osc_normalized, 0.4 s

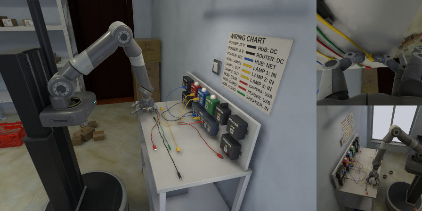R 471 367 6, 0 50 -86, -100 4 3, 22, tips 0 -23 157, 30 122 159, 0 22 160, -30 125 157. Camera 507 -860 671, 4 89 -45, 100 -4 -1

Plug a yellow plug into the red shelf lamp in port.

[0.001, -0.003, 0.000, 0.000, 0.000, 0.000, 0.85, 0.000, 0.011, -0.004, 0.000, -0.008, 0.008, 0.000, -0.027, -0.001, 0.000, 0.000, 0.000]
